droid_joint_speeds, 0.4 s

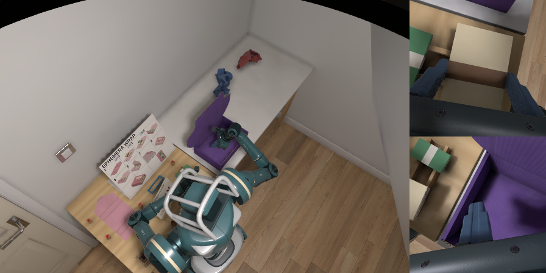R joints -19 49 40 124 -99 97 -34, 337 -390 957, 35 35 -87, 72 -70 0, 0. L joints 52 -2 -86 108 -138 76 23, 260 -197 880, 9 -52 -85, -99 -17 0, 83. Torso joints 400. Base. Camera -175 247 2461, 34 -37 -86, -71 -70 2

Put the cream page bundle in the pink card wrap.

[0.00, 0.00, 0.00, 0.00, 0.00, 0.00, 0.00, 1.00, 0.02, -0.02, 0.02, 0.01, 0.02, 0.03, 0.01, 0.29, 0.000, 0.000, 0.000, 0.000]
